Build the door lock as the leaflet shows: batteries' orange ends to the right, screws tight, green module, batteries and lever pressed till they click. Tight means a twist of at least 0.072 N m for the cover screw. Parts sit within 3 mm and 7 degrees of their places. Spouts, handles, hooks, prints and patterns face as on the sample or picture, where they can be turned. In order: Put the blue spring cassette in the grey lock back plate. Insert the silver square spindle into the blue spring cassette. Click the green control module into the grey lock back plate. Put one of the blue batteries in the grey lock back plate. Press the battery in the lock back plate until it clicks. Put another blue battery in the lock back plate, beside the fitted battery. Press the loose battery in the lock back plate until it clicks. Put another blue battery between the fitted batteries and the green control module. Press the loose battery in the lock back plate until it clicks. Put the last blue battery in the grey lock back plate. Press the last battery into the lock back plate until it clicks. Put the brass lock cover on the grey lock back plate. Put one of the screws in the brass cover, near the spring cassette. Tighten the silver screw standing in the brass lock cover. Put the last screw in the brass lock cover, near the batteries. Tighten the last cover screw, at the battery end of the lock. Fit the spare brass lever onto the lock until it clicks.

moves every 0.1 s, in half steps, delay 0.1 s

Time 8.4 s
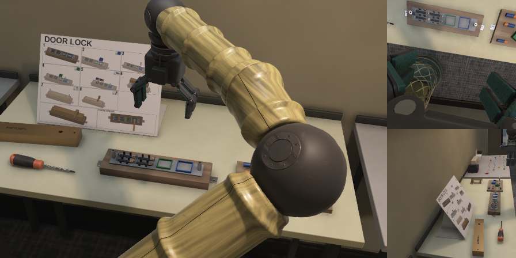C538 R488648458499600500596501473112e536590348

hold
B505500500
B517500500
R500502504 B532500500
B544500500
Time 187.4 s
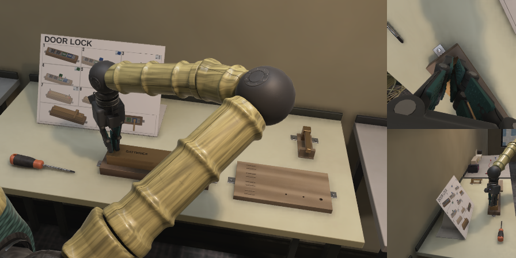C538 R447707494499600501592501539007e539613424

R509500500500604500500e481462489
R508500498500604500500e483466488
R509500496502604499500e480462490
R508500494502604499500e477458489
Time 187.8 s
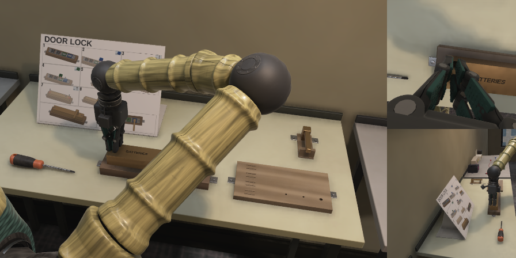C538 R449707494500600502592500461007e535605422

R505500493500604500500e474456488
R505500491500604500500e470454488
R502500490500604500500e466454490
R499500489500606500500e462452490
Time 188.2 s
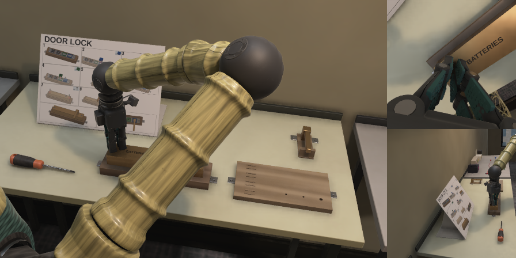C538 R451707492501600501536500407007e529595419

R499500489500602500500e457452490
R498500492500586500500e458456492
R497500495500562500510e452452492
R496498497500532500508e457460494
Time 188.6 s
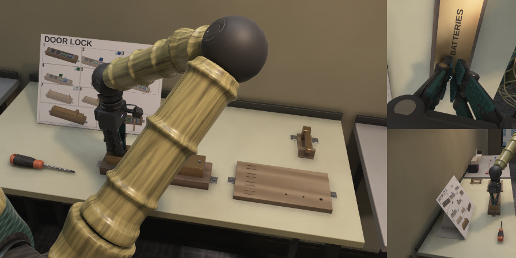C538 R451707490502600499467500406007e520585417

hold
R500498500e488490497
Re493492499
hold
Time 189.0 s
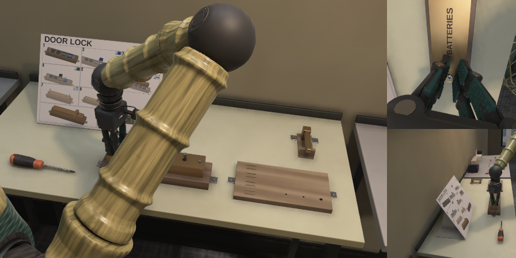C538 R451707490501600499459500409016e514580416

hold
hold
R500500500
hold
hold
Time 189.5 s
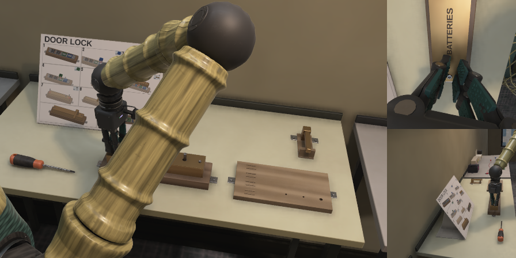C538 R450707490502600499459500409016e514579416

R501500502500470500500e517516503
R501500506500438500500e536532505
R503502510500414500500e546546508
R500500509500398500500e550552511
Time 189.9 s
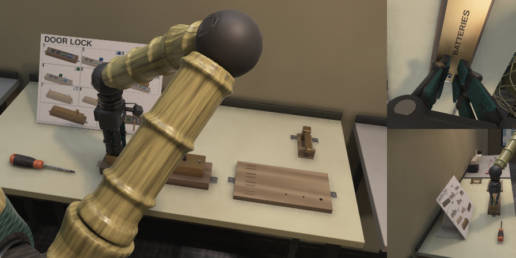C538 R451707491502600500490500401016e518583417

R496500511500394500500e546552511
R494500510500394500500e539550512
R493500508499394498500e535548512
R493500508499396498500e531546514
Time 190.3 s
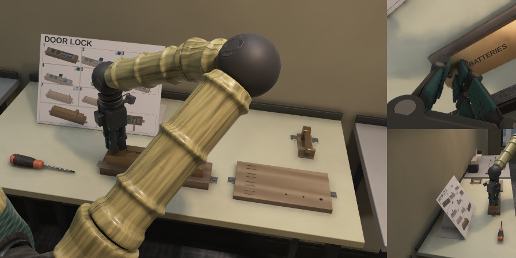C538 R450707493501600501565500424016e528594419

R491500504500396500500e529544510
R490500503500396500500e527542509
R489500501500394500500e521540512
R488502499500394500500e522540509
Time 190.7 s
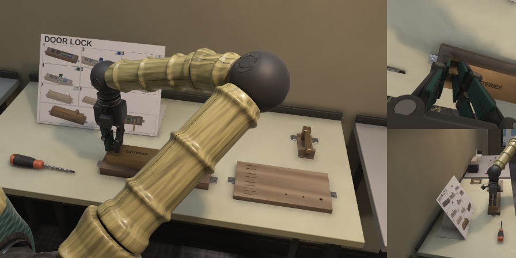C538 R448707494500600502600500494016e534604422

R490502498500396500500e520538508
R491500495499396498500e516536510
R490500494499394498500e516536510
R491500491499394498500e515534508
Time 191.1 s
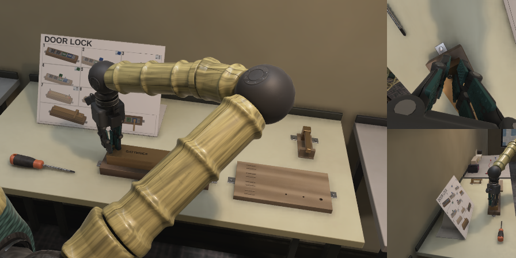C538 R446707493499600501573500568016e538612424

R493500490498396501500e515530504
R497500490498396501500e515532504
R500500491500394500500e514532502
R500502491500394500500e514530502
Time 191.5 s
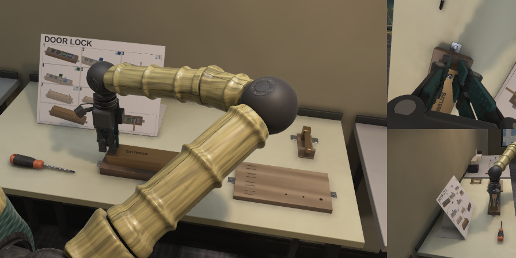C538 R445707491498600499502501600016e542619425

R502500490499396498500e513528503
R505500491499396498500e513526500
R505500493500398500500e513526498
R507500492500400500500e513526498
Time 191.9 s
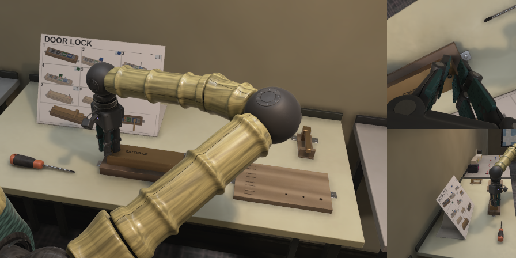C538 R446707489499600499430500571016e545625426

R508500494499398498500e511524499
R507502496499400498500e509524500
R507500501498410501500e509524500
R507500501498422501484
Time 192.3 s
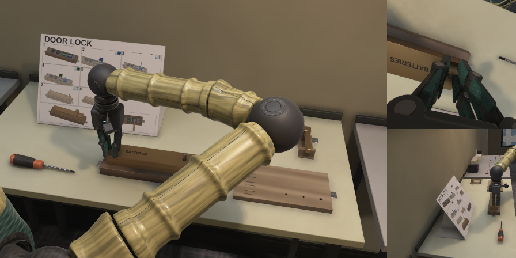C538 R448707488501600498400501503016e547631425

R504500500500450500500
hold
R497500499500518500500
R495500498500550500500e495492503
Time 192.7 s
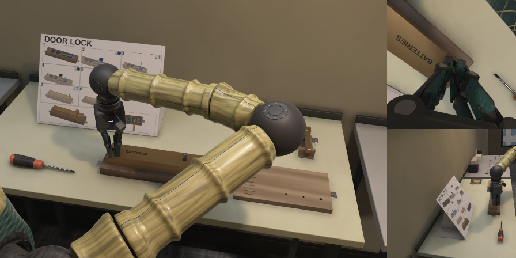C538 R449707489500600498403500475007e548633425

R491500500500576500500
R489500501500592500500e490482503
R490500503500598500500e490482503
R491500504500600500500e491476500
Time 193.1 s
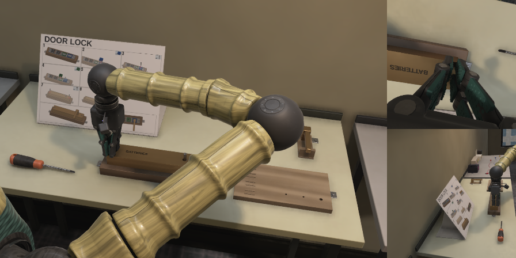C538 R447707489500600498406500535007e547630425

R492500506500602500500e487474502
R493500508502602499500e489476501
R495500507502604499500e488474499
R495500509503604501500e487472497
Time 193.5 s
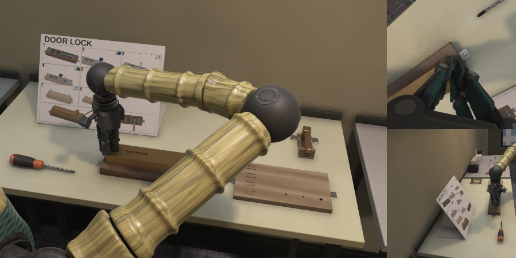C538 R445707490499600499458501591007e544625426

R498500510503604501500e486472498
R500500509500606500500e487470497
R503500510500606500500e487468495
R504500509502604499500e486468494
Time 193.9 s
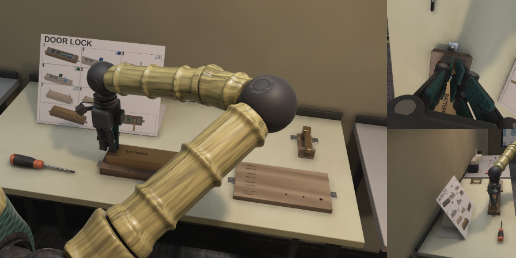C538 R445707492498600500536501593007e541618425

R505500506502604499500e485466492
R507500505502606499500e485464492
R509500505502606499500e483464493
R508500503502604499500e482462491
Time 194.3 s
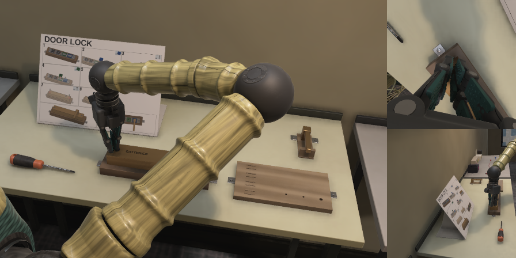C538 R447707494499600501592501538007e538611424

R509500500502604499500
R508500498502606499500e479458488
R509500496502606499500e478460486
R508500494502606499500e473454486
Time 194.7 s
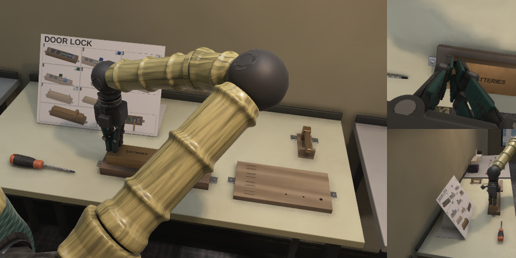C538 R449707494500600501592500461007e534603422

R505500493502608499500e469450486
R505500491502606499500e467452487
R502500490502606499500e463450487
R501500488502610499500e454446487
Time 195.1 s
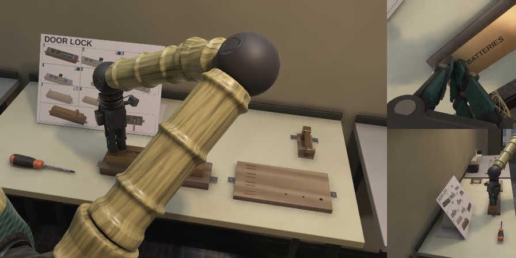C538 R451707492501600500536500407007e527593419

R499500489502602499500e452448488
R498500492501586497500e449452492
R497500495501562497510e446452495
R498500496501530497509
